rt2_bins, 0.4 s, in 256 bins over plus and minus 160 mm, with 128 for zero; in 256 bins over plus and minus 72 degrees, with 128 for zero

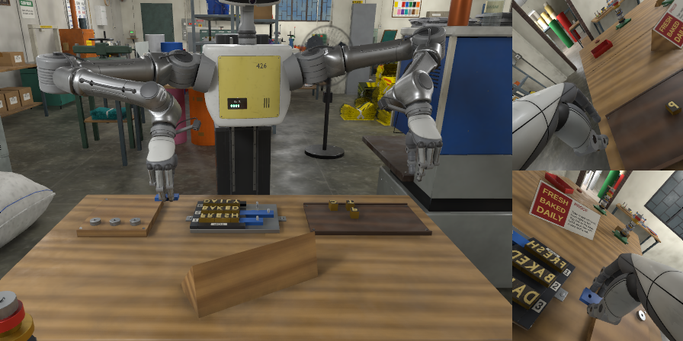R 520 -270 75, 2 0 -100, 99 -14 2, 19, tips 15 32 135, 26 67 135, 7 67 135, -11 46 60. L 604 371 132, 0 0 -100, -100 9 0, 14, tips 15 -29 134, 16 -73 136, 7 -47 80, -11 -43 71. Base. Camera 1478 -184 478, -93 14 -34, 15 99 0

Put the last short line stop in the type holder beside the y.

0 124 226 122 128 127 128 245 128 128 128 128 128 128 128 128 128 128 128 128 128 128 128 128 128 128 221 128 128 128 128 128 128 128 128 128 128 128 128 128 128 128
